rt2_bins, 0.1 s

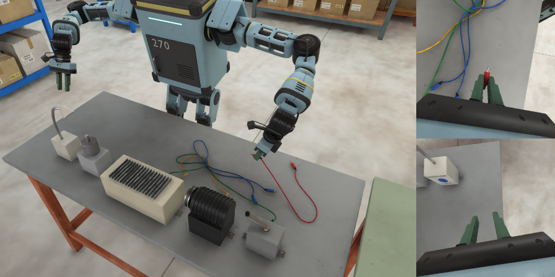R 412 -400 177, 41 7 -91, 17 -99 0, 32. L 313 540 92, -3 -33 -94, -100 6 1, 10. Base. Camera 1131 793 911, -65 -38 -66, -49 87 -1

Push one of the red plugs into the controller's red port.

0 128 128 128 128 128 128 180 135 116 128 128 127 142 254 128 128 128
